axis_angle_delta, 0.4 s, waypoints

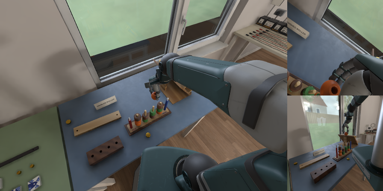R 374 172 1041, -25 -12 -96, 86 43 -27, 34, tips 15 22 124, 24 70 125, 6 71 125. Base. Camera 12 183 1530, 58 8 -81, 13 -99 0

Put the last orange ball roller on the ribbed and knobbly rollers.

position: 0.0 0.0 -8.4; rotation: 0.76 0.45 0.48 0.1; gripper: 1.9; thumb: 0.2 1.8 -0.5; index: -0.1 -0.8 -0.2; middle: 0.0 -0.9 -0.3
base: 0.0 0.0 0.0
